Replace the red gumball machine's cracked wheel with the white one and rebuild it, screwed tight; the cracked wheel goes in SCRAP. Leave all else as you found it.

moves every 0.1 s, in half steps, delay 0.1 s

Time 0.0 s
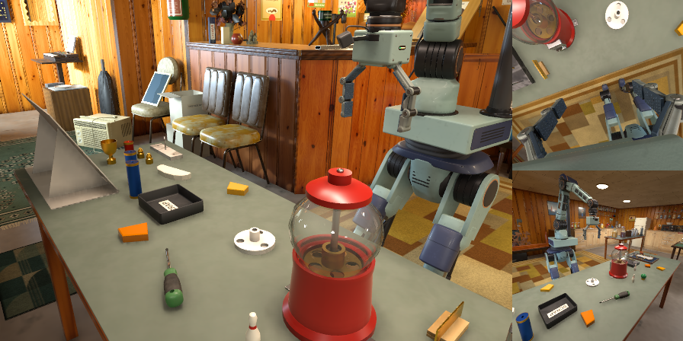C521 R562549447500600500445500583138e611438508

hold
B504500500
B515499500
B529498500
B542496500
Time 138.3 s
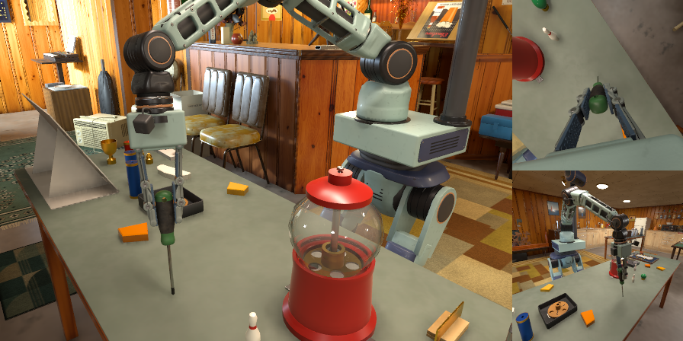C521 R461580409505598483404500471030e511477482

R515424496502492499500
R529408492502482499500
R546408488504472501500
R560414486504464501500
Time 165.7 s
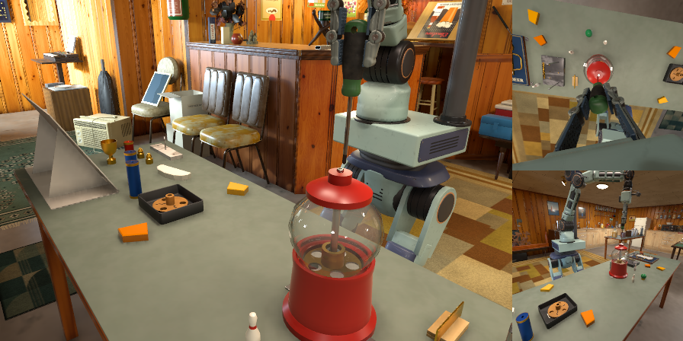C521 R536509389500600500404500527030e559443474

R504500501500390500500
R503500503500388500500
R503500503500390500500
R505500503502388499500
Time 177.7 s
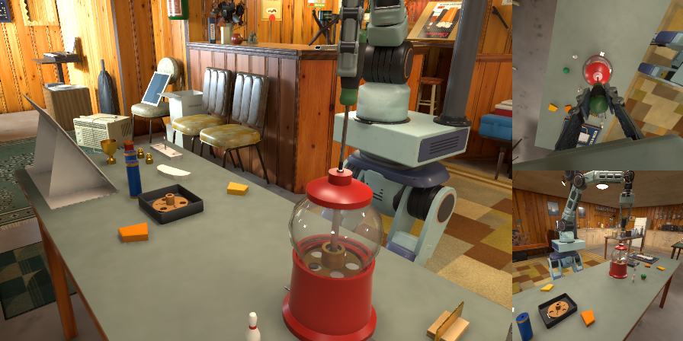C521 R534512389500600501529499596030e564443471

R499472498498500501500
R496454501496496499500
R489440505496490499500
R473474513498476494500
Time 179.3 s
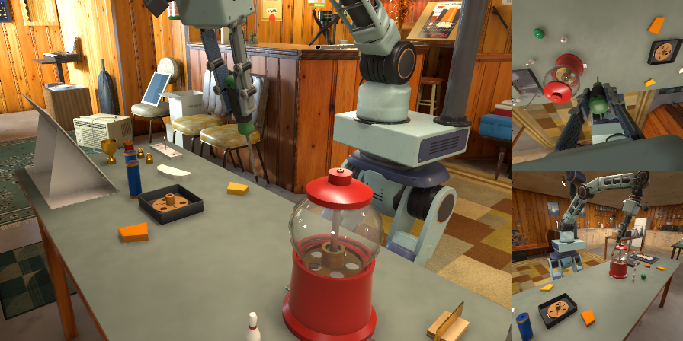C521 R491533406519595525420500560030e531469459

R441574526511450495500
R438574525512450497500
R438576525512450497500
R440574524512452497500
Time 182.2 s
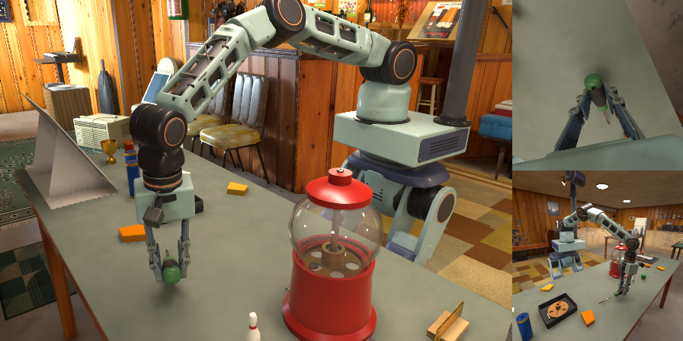C521 R462611404498600506404500471031e510500463

R500526494
R503524495493500498500
R501516496
hold
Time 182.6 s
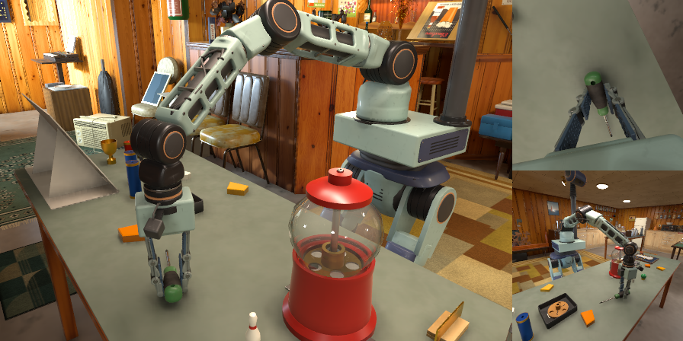C521 R463616403500600502404500471031e509503463

R499502498
hold
R502502499498500499530
hold
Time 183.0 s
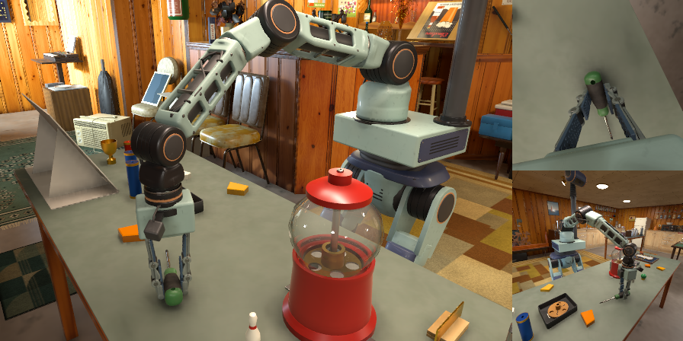C521 R463616403500600501404500471031e509503463

hold
R498498499498500501500
hold
hold
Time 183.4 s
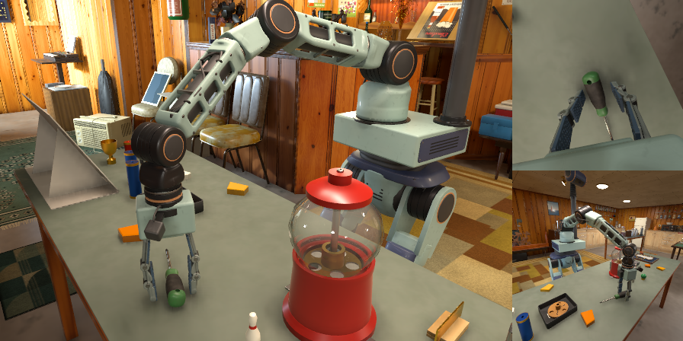C521 R463616402500600500404500471060e508503463

R501496502
R501480502
R500460500
R502438501
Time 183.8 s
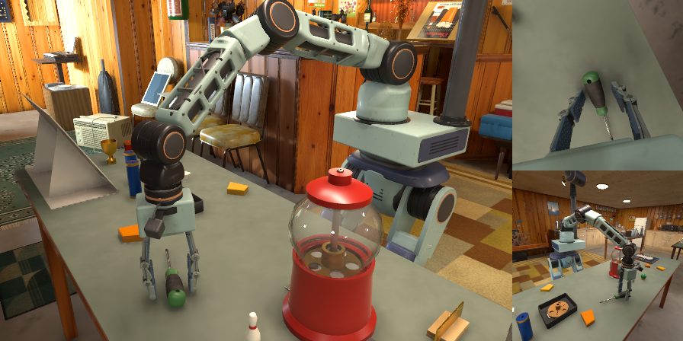C521 R463613402500600500404500471060e509499464

R505420505
R511406511
R521406517e515430533
R526412522
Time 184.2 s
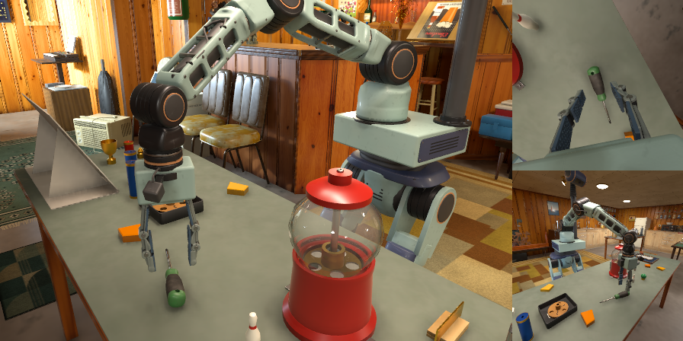C521 R464595404499600500404499471061e512485470

R527424524
R523444517
R515462510
R506482507
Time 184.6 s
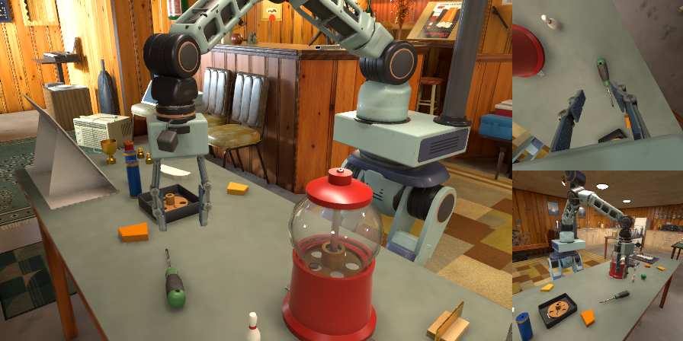C521 R470580408499600500404499471061e516474475

hold
hold
hold
hold
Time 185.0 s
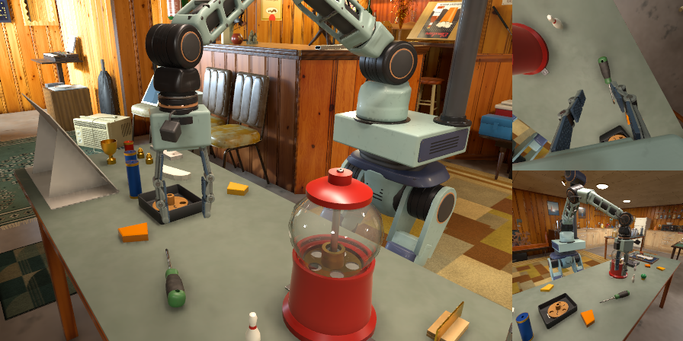C521 R470579409500600500404500471060e516474475

hold
hold
hold
hold
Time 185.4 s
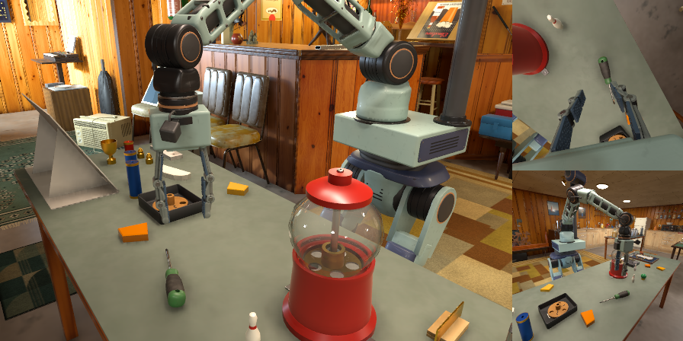C521 R470579409500600500404500471061e516474475

hold
hold
hold
hold
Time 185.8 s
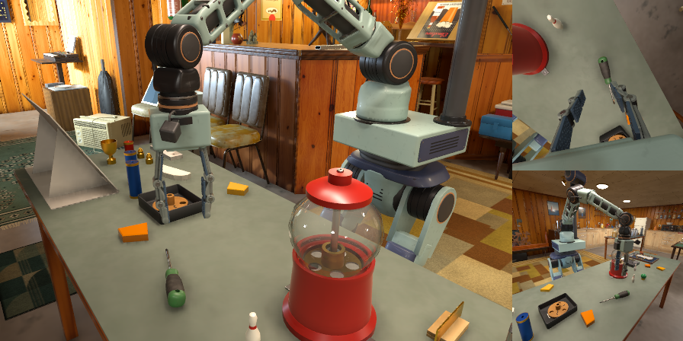C521 R470579409500600500404500471061e516474475

done
